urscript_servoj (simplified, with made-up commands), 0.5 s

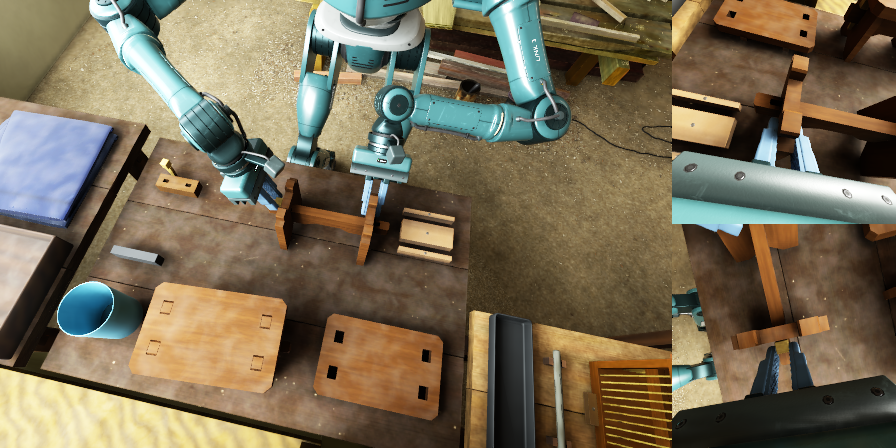R joints 78 36 -81 89 -87 74 -39, 508 -96 797, 2 36 -93, 100 -1 2, 15. L joints 53 34 -74 122 -162 91 76, 476 99 775, 69 1 -72, 0 -100 -1, 16. Torso joints 262. Base. Camera 792 72 1397, -40 -6 -92, -20 98 3
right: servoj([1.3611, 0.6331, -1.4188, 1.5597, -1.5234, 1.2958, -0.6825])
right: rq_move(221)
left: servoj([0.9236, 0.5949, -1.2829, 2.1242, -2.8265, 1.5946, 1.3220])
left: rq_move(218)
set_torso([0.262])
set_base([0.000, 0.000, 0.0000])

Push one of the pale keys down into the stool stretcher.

right: servoj([1.3349, 0.6194, -1.4442, 1.5388, -1.5469, 1.2839, -0.6892])
right: rq_move(255)
left: servoj([0.9241, 0.5959, -1.2803, 2.1215, -2.8244, 1.5873, 1.3205])
left: rq_move(255)
set_torso([0.261])
